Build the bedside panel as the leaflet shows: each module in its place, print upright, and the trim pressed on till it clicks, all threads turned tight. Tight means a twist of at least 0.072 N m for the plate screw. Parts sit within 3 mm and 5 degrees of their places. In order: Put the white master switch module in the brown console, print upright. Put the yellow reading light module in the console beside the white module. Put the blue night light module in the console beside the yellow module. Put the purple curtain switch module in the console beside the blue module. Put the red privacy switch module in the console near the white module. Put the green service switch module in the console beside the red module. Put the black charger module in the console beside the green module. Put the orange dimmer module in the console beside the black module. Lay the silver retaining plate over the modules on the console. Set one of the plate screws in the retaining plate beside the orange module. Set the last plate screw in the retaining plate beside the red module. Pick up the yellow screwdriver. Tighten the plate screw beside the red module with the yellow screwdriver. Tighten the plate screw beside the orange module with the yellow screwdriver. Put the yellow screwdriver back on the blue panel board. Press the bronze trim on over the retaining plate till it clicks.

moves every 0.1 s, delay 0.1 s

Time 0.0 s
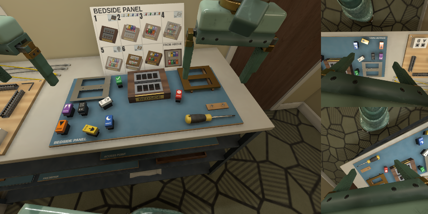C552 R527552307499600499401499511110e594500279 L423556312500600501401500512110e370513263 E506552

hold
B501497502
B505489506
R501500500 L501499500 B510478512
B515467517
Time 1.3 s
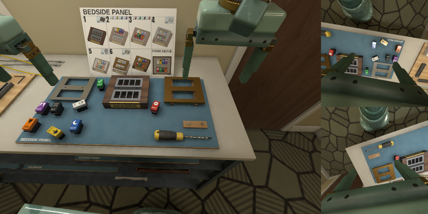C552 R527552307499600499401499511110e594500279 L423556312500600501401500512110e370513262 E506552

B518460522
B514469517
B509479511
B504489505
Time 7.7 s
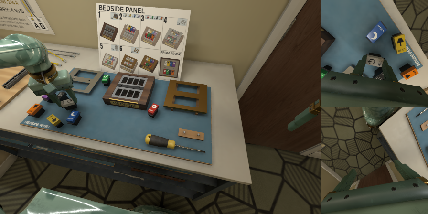C552 R595581284499600500419499559110e634528223 L410604337500600500408500462044e370534278 E512552

L508464506500495500500
L521473514500488500500
L533486522500481500500e523480532
L540496527500478500500
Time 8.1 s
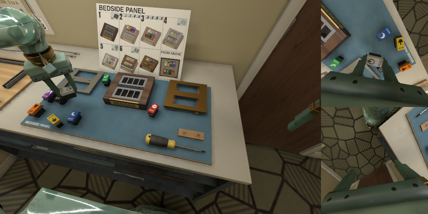C552 R595582284499600500419500559110e634528223 L418593343500600500416500446044e376529285 E512552

L541500528501477500500
L541501528501477500500
L542501528501476500500
L542501528501476500500
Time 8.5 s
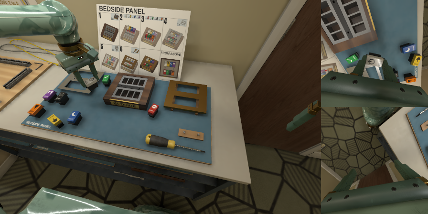C552 R595582284499600500419500559110e634528223 L434594353500600499435499424044e387525297 E512552

L541501528501476500500
L540501528501478500500
L537501526501479500500
L529501520502483500500
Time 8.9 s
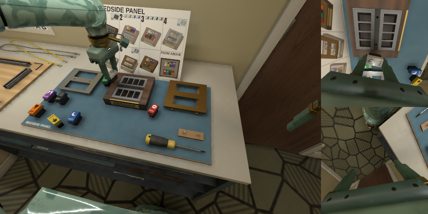C552 R595582284499600500419500559110e634528223 L454594367500600499469499405044e410522311 E512552

R500500499 L520501514502488500500
L510500507501494500500
L503499502
hold
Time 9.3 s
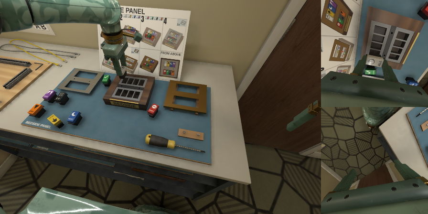C552 R595582284499600500419499559110e634528223 L460595370500600500480500402044e417523314 E512552

hold
hold
L501507499499500498500
L501513499499499497500
L500514500
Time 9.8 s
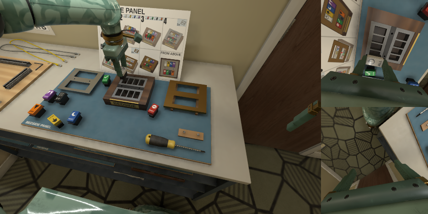C552 R595582284499600500419499559110e634528223 L460598370502600499480499402044e417525314 E512552

L500512500
L501512499
L500512499
L500513499
